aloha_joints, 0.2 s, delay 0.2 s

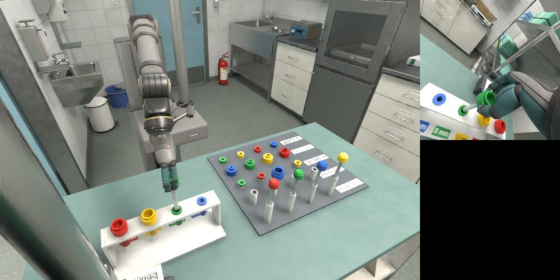R joints 10 18 1 91 -8 30 11, 590 -82 219, 6 -1 -100, 97 -25 6, 29, tips 13 18 104, 18 59 105, 3 60 105. Torso joints 573. Base. Camera 972 -144 595, -75 32 -58, 41 91 -3
[0.178, 0.319, 0.023, 1.593, -0.132, 0.529, 0.189, 0.35, 0.013, 0.018, 0.104, 0.018, 0.059, 0.105, 0.003, 0.060, 0.105, 0.573, 0.000, 0.000, 0.000]

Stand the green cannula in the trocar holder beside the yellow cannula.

[0.148, 0.377, -0.006, 1.640, -0.172, 0.438, 0.229, 0.17, 0.014, 0.037, 0.099, 0.017, 0.048, 0.102, 0.003, 0.053, 0.103, 0.573, 0.000, 0.000, 0.000]
